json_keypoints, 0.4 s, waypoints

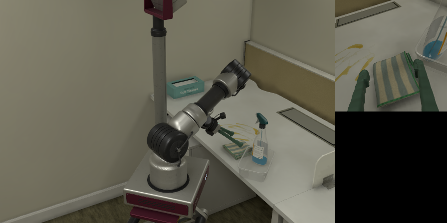R 223 520 71, 66 42 -62, 54 -84 1, 96. Camera 453 -1196 1142, -29 84 -47, 95 31 -3
{"arm": {"points": [143.4, 469.8, 145.0, 191.8, 568.9, 70.2, 254.2, 471.2, 71.1]}}

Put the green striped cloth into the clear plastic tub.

{"arm": {"points": [147.4, 479.2, 98.8, 199.6, 577.4, 25.2, 258.7, 477.6, 25.5]}}
